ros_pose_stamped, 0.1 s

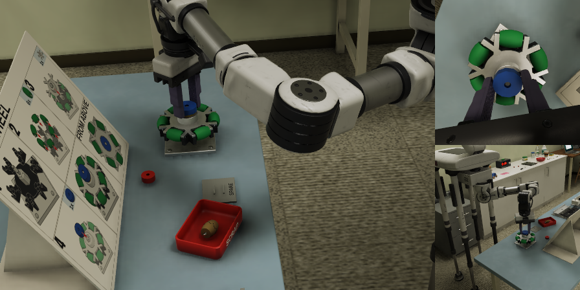R 700 -83 82, 0 0 -100, 67 75 0, 37. Base. Camera 644 1114 810, 0 -82 -57, -100 4 -6
pose: {position: {x: 0.6999, y: -0.0828, z: 0.0821}, orientation: {x: -0.357, y: -0.934, z: 0.000, w: 0.003}}
gripper: {position: 0.0365}
base: {forward: 0.0000, left: 0.0000, turn_left: 0.000}

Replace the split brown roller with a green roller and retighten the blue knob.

pose: {position: {x: 0.7017, y: -0.0831, z: 0.0821}, orientation: {x: -0.377, y: -0.926, z: -0.002, w: 0.000}}
gripper: {position: 0.0515}
base: {forward: 0.0002, left: 0.0000, turn_left: 0.000}
